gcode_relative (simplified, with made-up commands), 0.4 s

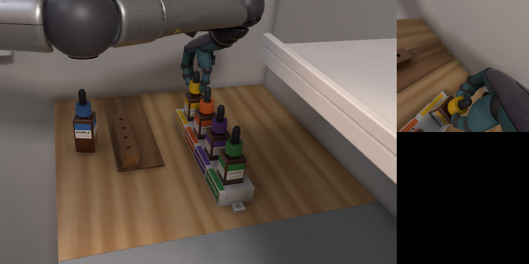R 640 -229 125, 0 1 -100, 33 94 1, 28, tips 15 24 125, 24 67 126, 7 67 125, -10 40 66, -21 39 60. Base. Camera -84 -709 534, 71 46 -53, 57 -82 7

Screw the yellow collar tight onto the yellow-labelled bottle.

G91 G1 X-0.5 Y0.0 Z0.4 A0.0 B0.0 C0.0 S11.4
M100 (thumb) 1.2 7.4 -2.6
M100 (index) -0.7 -1.8 -1.5
M100 (middle) 0.0 -1.2 -1.5
M100 (ring) 0.1 0.4 -1.2
M100 (little) -0.3 0.0 -2.1
